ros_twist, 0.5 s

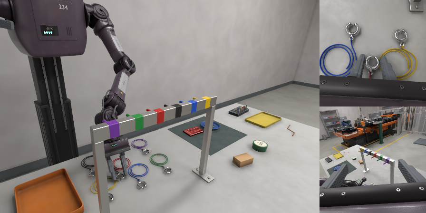R 428 -264 504, 76 63 -17, 63 -77 -4, 110. L 572 -29 18, 53 -14 -84, -25 -97 0, 33. Camera 1031 -334 492, -62 69 -36, 74 68 3

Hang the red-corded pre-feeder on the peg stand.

right_twist: {linear: {x: 0.000, y: 0.000, z: 0.000}, angular: {x: 0.00, y: 0.00, z: 0.00}}
right_gripper: {position: 0.110}
left_twist: {linear: {x: 0.007, y: 0.005, z: 0.128}, angular: {x: -0.01, y: -0.29, z: -0.05}}
left_gripper: {position: 0.000}
